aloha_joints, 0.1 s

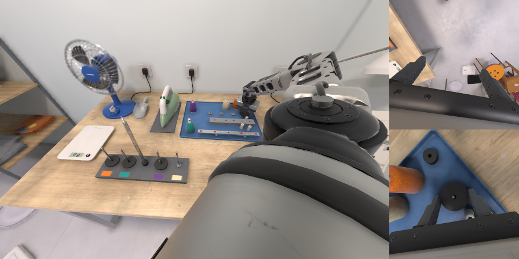R joints 75 90 -118 61 -91 41 65, 249 -754 26, 4 -38 -93, -100 -9 0, 57. L joints -18 128 30 93 126 -94 20, 400 366 396, 0 0 -100, 0 100 0, 110. Torso joints 445. Base. Head -51 45. Camera 91 -63 520, 44 -55 -71, -78 -63 0
[-0.318, 2.231, 0.518, 1.628, 2.200, -1.638, 0.356, 1.00, 1.313, 1.572, -2.064, 1.071, -1.591, 0.710, 1.142, 0.52, 0.445, 0.000, 0.000, 0.000, -0.889, 0.787]

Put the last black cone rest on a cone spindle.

[-0.318, 2.230, 0.518, 1.628, 2.200, -1.638, 0.356, 1.00, 1.313, 1.571, -2.063, 1.073, -1.602, 0.714, 1.149, 0.43, 0.445, 0.000, 0.000, 0.000, -0.889, 0.787]
